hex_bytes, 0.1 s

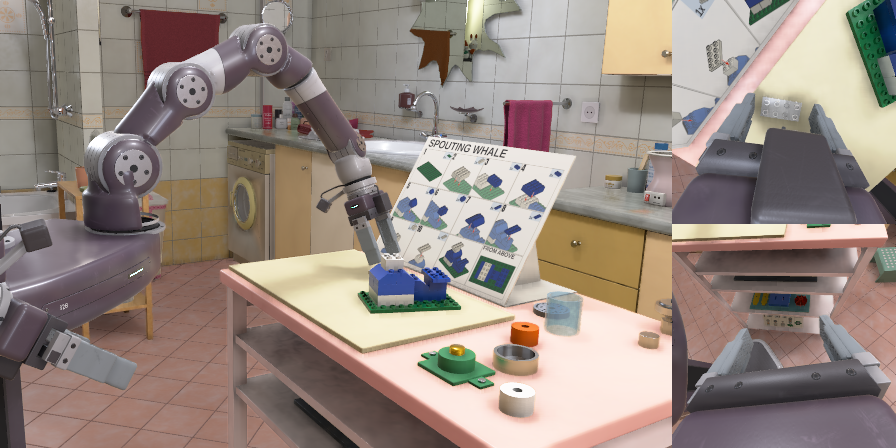R -248 298 677, 59 58 56, 71 -5 -70, 94. L 104 342 1332, 36 92 -18, -48 1 -88, 79. Base. Camera 391, 1 21 98, 100 -2 0

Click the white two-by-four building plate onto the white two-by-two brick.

8008008008008008000007DA7FC84F800800800287800800800
